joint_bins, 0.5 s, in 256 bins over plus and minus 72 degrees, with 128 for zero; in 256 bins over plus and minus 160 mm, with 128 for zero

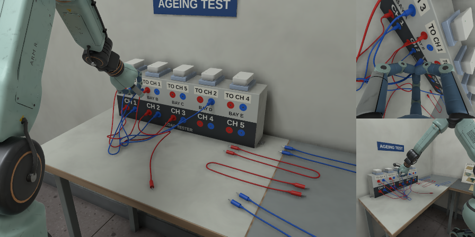R joints -31 19 110 91 -19 -18, 541 260 182, 68 10 -73, 48 -81 34, 1, tips 0 -9 133, 5 3 131, -8 6 133. Torso joints 218. Base. Camera -153 -468 546, 71 56 -43, 61 -79 -3

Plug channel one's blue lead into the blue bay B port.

131 140 112 137 127 121 0 128 130 126 126 127 126 130 126 125 128 128 128 128
